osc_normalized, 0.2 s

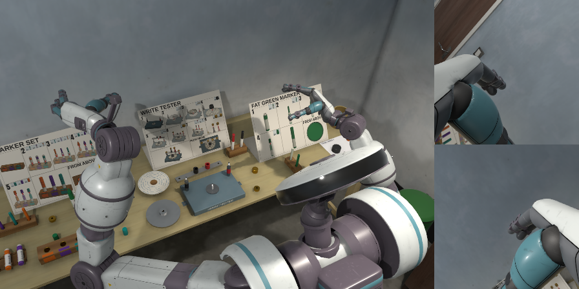R 660 -297 469, 41 91 -6, 88 -38 29, 119, tips 21 -13 152, 30 130 154, 6 130 155. L 667 417 700, 91 -36 -19, -38 -93 -4, 119, tips 21 14 152, 30 -130 154, 6 -130 154. Base. Camera -268 465 1309, 66 -32 -67, -43 -90 1

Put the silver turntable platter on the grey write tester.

[0.000, 0.000, 0.000, 0.000, 0.000, 0.000, -1.00, 0.000, 0.000, 0.000, 0.000, 0.000, 0.000, 0.000, 0.000, 0.000, 0.018, -0.066, -0.006, 0.055, 0.006, -0.014, -1.00, 0.000, 0.000, 0.000, 0.000, 0.000, 0.000, 0.000, 0.000, 0.000, 0.000, 0.000, 0.000]
